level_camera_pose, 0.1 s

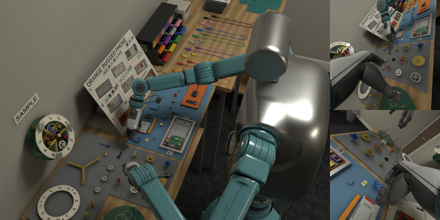R -140 1220 981, 0 100 0, -37 0 -93, 15, tips 17 26 106, 17 68 107, 6 44 74. L -111 1103 668, 0 100 0, 50 0 -87, 96, tips 15 12 123, 21 -106 124, 4 -106 125. Base. Camera 1253, -1 73 68, 100 1 0
R465805495500600500463500407015t500500500i500500500m500500500 L472776417500600500550500413096t500500500i500500500m500500500 B500500500

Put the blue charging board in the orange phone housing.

R465806495500600500463500407016
